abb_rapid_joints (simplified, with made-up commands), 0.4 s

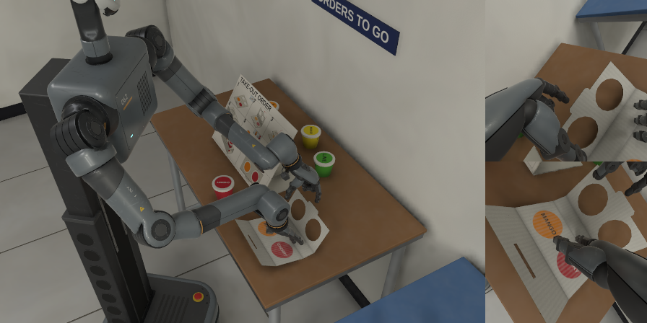R joints 29 16 -52 74 35 -70 -11, 504 -52 50, -23 -38 -90, 46 77 -45, 44, tips 71 87 86, 34 145 94, 6 151 104, -22 148 93. L joints 21 22 -41 86 7 -74 63, 576 137 118, -17 -5 -98, -94 -29 18, 57, tips 17 4 123, 28 -95 126, 6 -44 75, -13 -40 67. Torso joints 871. Base. Camera 665 -998 1287, -18 72 -67, 98 21 -4
T_ROB_R: MoveAbsJ [29.3,16.4,-52.2,73.7,35.5,-69.5,-10.7], v10, fine, tool0;
T_ROB_R: g_MoveTo 44.1;
T_ROB_R: Set_thumb [70.9,87.3,86.2];
T_ROB_R: Set_index [33.6,145.0,94.0];
T_ROB_R: Set_middle [5.6,150.8,104.3];
T_ROB_R: Set_ring [-22.3,147.9,92.5];
T_ROB_L: MoveAbsJ [20.9,22.0,-41.2,85.8,6.5,-73.7,62.8], v10, fine, tool0;
T_ROB_L: g_MoveTo 56.9;
T_ROB_L: Set_thumb [16.5,3.9,123.4];
T_ROB_L: Set_index [28.0,-95.3,125.6];
T_ROB_L: Set_middle [5.6,-43.6,74.8];
T_ROB_L: Set_ring [-13.1,-40.2,66.5];
Set_torso [870.8];
Set_base [0.0,0.0,0.0];

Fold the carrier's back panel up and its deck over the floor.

T_ROB_R: MoveAbsJ [21.5,27.7,-46.1,86.0,43.7,-69.4,-20.4], v200, fine, tool0;
T_ROB_R: g_MoveTo 46.6;
T_ROB_R: Set_thumb [71.2,87.3,86.0];
T_ROB_R: Set_index [33.8,145.9,92.5];
T_ROB_R: Set_middle [5.6,156.5,96.9];
T_ROB_R: Set_ring [-22.2,147.9,92.6];
T_ROB_L: MoveAbsJ [30.3,19.7,-43.6,77.2,1.8,-68.1,64.8], v300, fine, tool0;
T_ROB_L: g_MoveTo 57.5;
T_ROB_L: Set_thumb [16.4,4.1,123.9];
T_ROB_L: Set_index [28.0,-96.1,124.6];
T_ROB_L: Set_middle [5.6,-44.1,74.3];
T_ROB_L: Set_ring [-13.1,-40.2,66.6];
Set_base [-0.1,0.0,-0.1];
